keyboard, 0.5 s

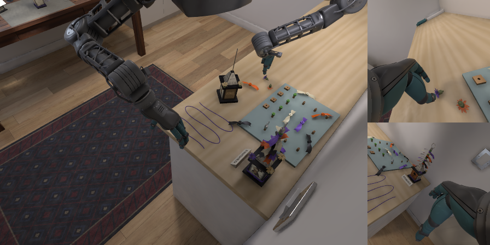R -42 596 428, 0 100 -1, 90 0 -43, 96, tips 15 -12 123, 21 106 124, 4 106 125, -13 107 122. L 431 754 942, 11 99 -7, -55 0 -84, 21, tips 14 -22 124, 15 -73 125, 6 -44 74, -10 -40 66. Base. Camera 1612, 1 79 62, 100 -1 0

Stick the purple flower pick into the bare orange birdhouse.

L> a2 f4 s1 i1 e2 j1 x1
